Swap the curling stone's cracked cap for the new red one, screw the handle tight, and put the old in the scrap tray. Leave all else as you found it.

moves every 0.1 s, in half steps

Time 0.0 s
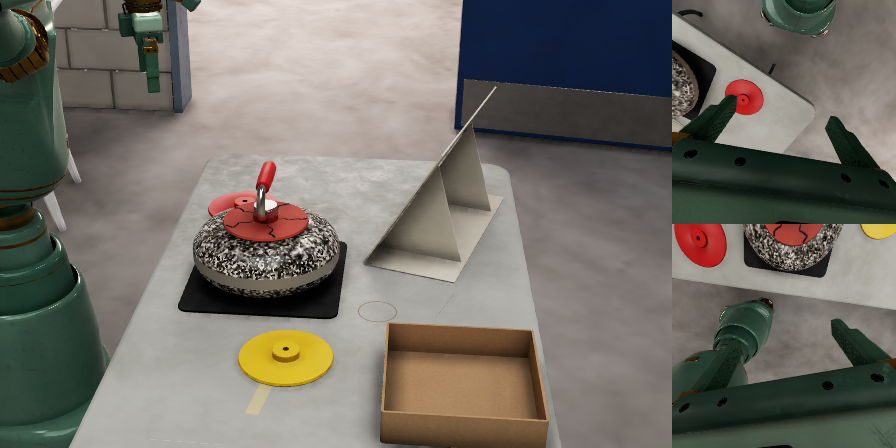C527 R418648681499600500528500404110e360596639 L402651774500600500471500596110e375591841

hold
B500498500
B501493500
B503486500
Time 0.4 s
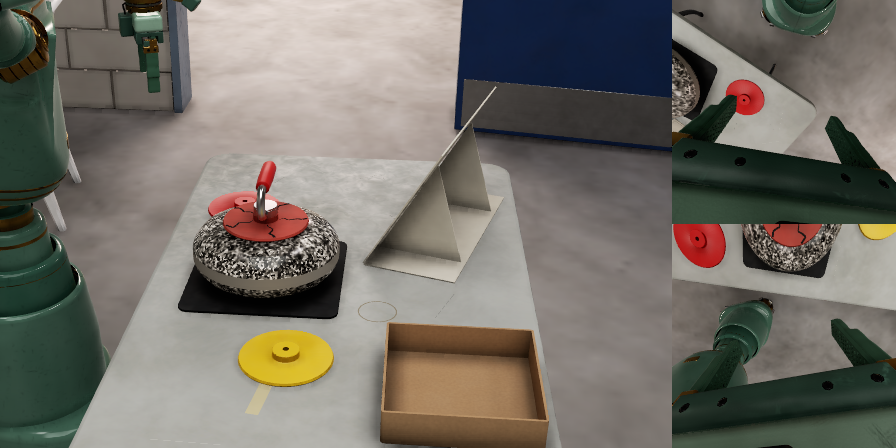C527 R418647681499600500528500404110e361596637 L402651773500600499471501596110e376591840

B505479499
R503502497 L503500497 B506472499
B507466500
B508460500
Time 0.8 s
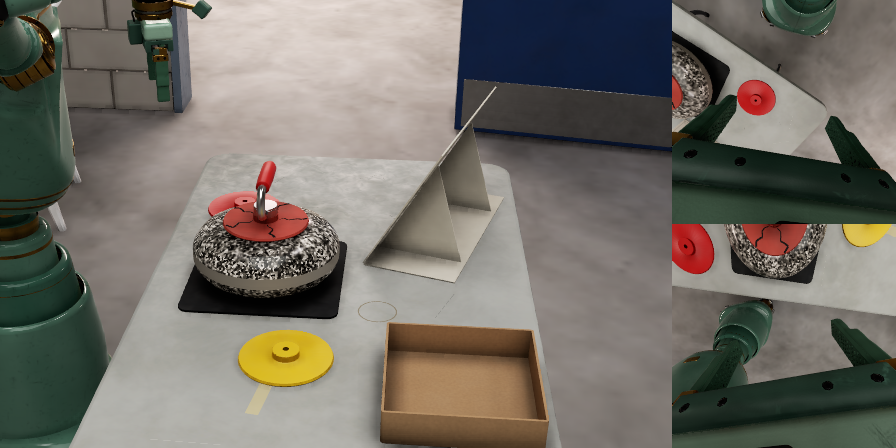C527 R425648668499600500528500404110e366596627 L409651761500600500471501596110e382591829

B509455499
R500500497 B511450499
B511447499
B512444499
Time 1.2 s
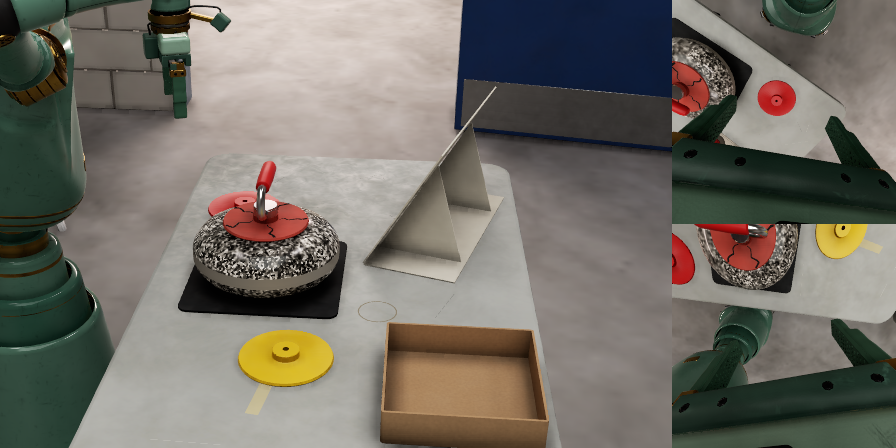C527 R436648648499600500528500404110e376596608 L420651741500600500472500596110e392591810

B512441498
B512440498
B512440499
B513440499
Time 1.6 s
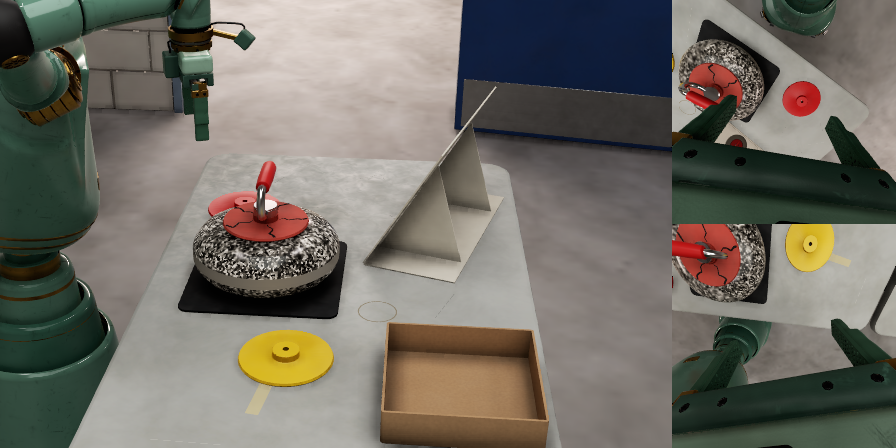C527 R446648627499600500527500404110e387596585 L431651720500600500472500596110e405591787

B512442499
B512444499
B511447499
B510451499
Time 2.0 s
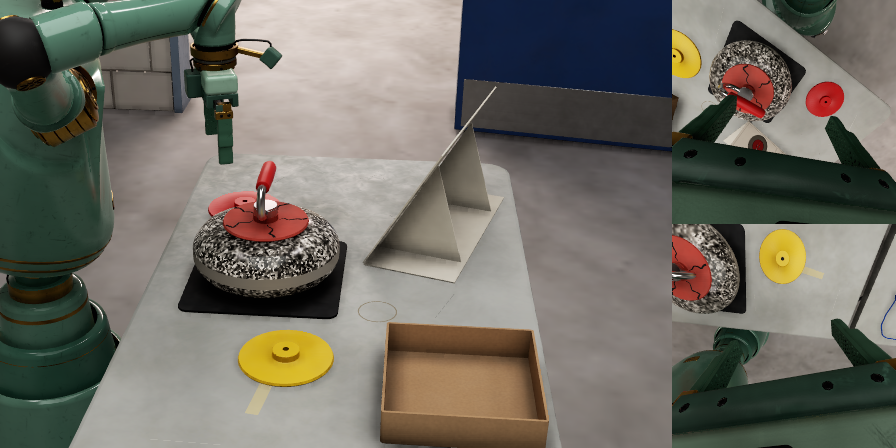C527 R459648602499600500527500404110e399596563 L444651695500600500472500596110e416591765

B509456499
B508461499
B507467499
B506474500
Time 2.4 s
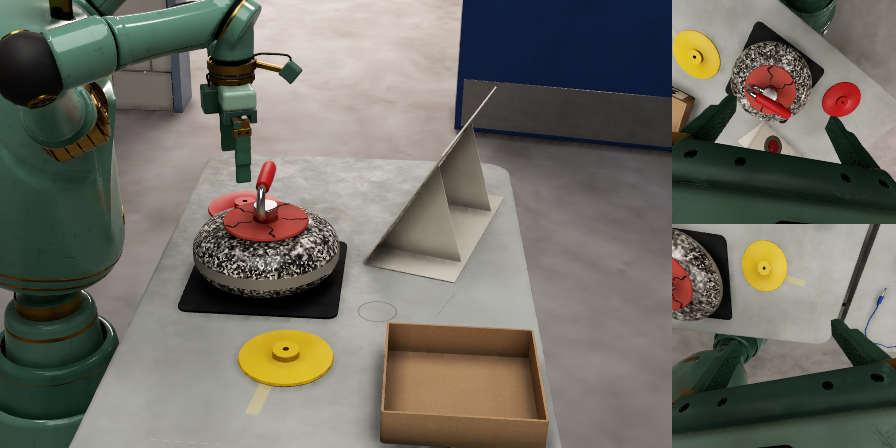C527 R466648587499600500527500404110e406596547 L451651680500600500473500596110e425591749

B504480500
B502487500
hold
hold
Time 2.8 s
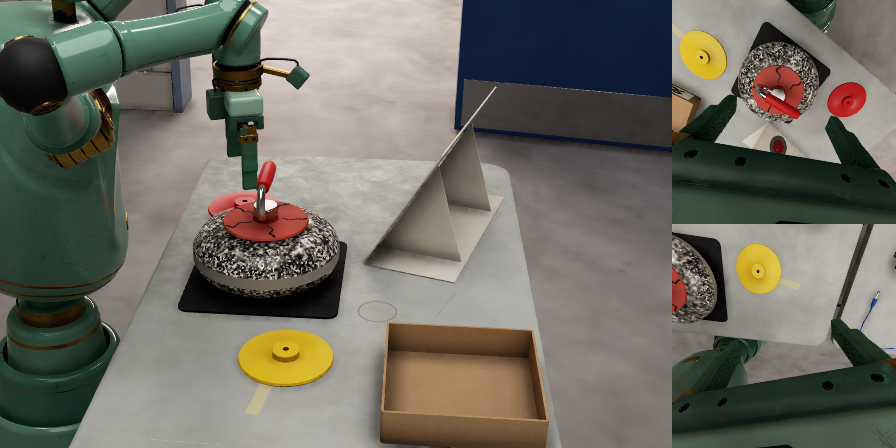C527 R468648583499600500527500404110e409596542 L453651676500600500472500596110e427591743

hold
hold
hold
hold
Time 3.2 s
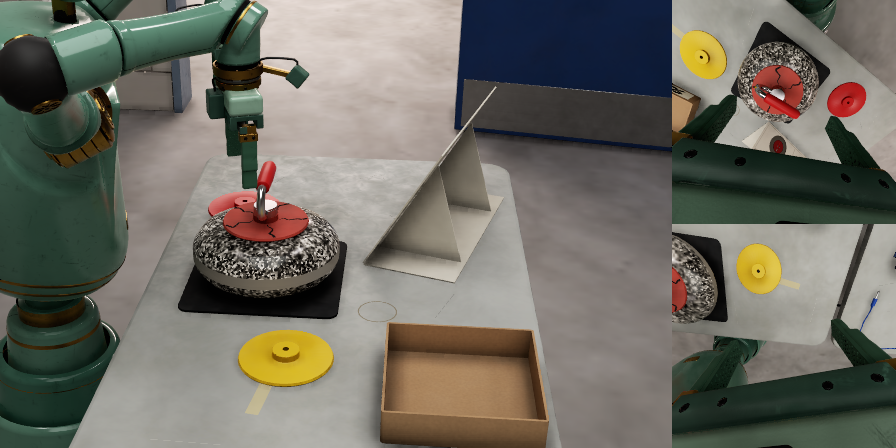C527 R468648584499600500527500404110e409596542 L453651676500600500472500596110e427591744

hold
hold
R500500497
R502506488503504500500
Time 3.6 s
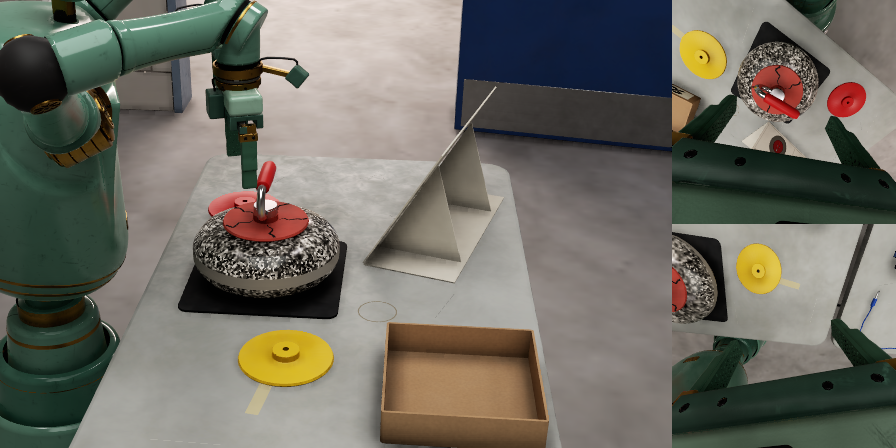C527 R468648584499600500527500404110e409596542 L453651677500600500472500596110e427591744

R505514481507508501500e500538477
R508522473510512500500e503560467
R514534470513514500500e509576463
R518546474513512503500e520588465
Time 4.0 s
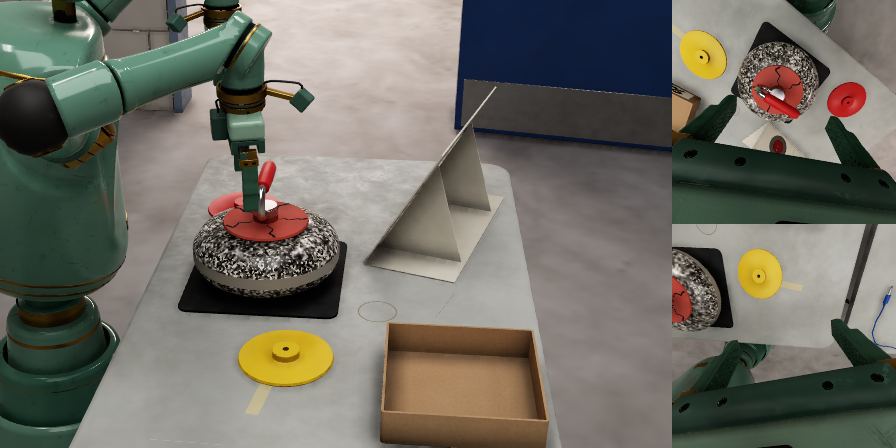C527 R470654578499600509518509402110e409608535 L453651676500600500472500596110e427591744

R525554484512510504500e534596471
R534560499509506505500e551600482
R543562517505502504500e566598494
R548558533500496503500e581584508
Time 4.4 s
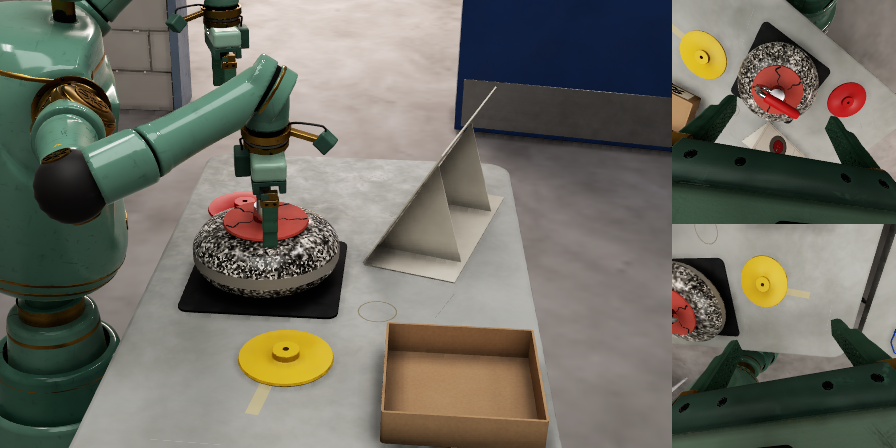C527 R478667579496599515514515402110e420629531 L453651676500600500472500596110e427591744

R551548546494492501500e585570522
R551536551491490498500e587550532 Le500500500
R548522552488488496500e581532537
R544508548485488493500e571514536
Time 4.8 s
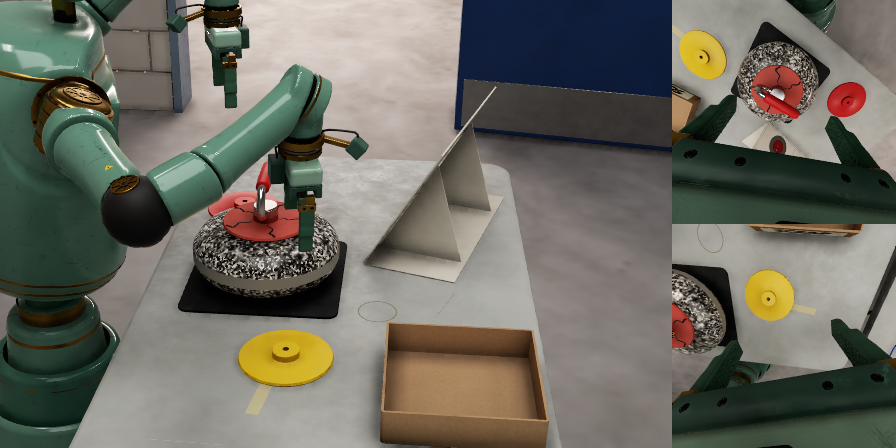C527 R489674590496600507522508403110e438641538 L453651676500600500472500596110e427591744

R535504543486492492500e558504536
R526498531489494491500e542500528
R513498518494496495500e523498516
hold
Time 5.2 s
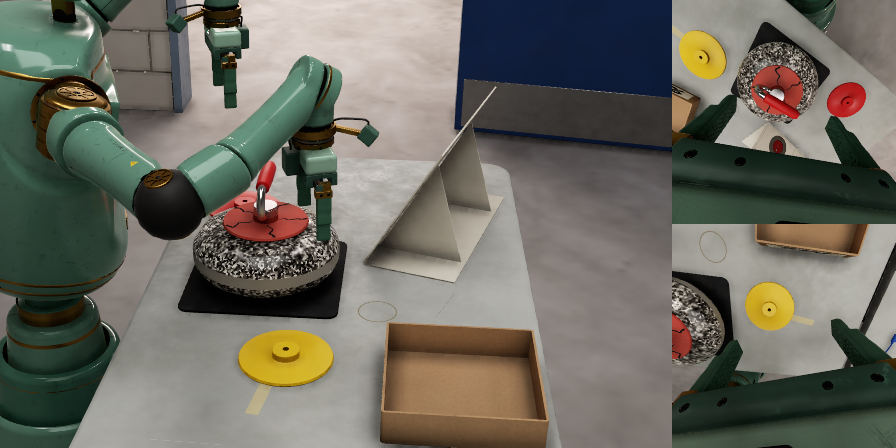C527 R494675595500600500526500404110e448641543 L453651677500600500472500596110e427591744

hold
hold
hold
hold
